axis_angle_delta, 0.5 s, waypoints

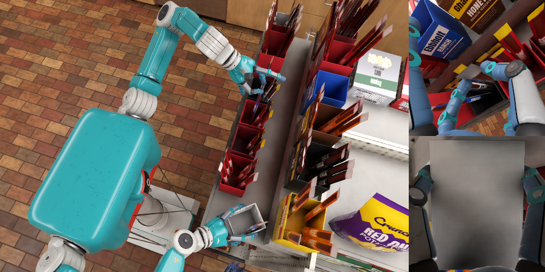R 481 0 65, 67 55 -50, -17 77 61, 111, tips 0 -63 125, 62 0 125, 0 61 125, -62 0 125. L 421 394 248, 76 1 -64, 1 -100 0, 20, tips 0 15 122, 80 0 119, 0 -18 122, -81 0 120. Camera 413 -115 974, -13 37 -92, 95 32 -1

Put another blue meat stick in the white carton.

right position: 0.0 0.0 0.0; rotation: -0.79 -0.61 0.01 0.1; gripper: 9.6; thumb: 0.1 0.7 0.2; index: -1.8 0.1 0.2; middle: 0.5 -1.8 0.2; ring: 1.5 0.1 0.2
left position: 0.0 0.0 2.6; rotation: -0.26 0.96 -0.02 0.3; gripper: 0.5; thumb: 0.0 -2.1 -1.3; index: -0.5 0.0 0.2; middle: 0.0 3.0 -2.0; ring: -0.4 0.0 -0.3
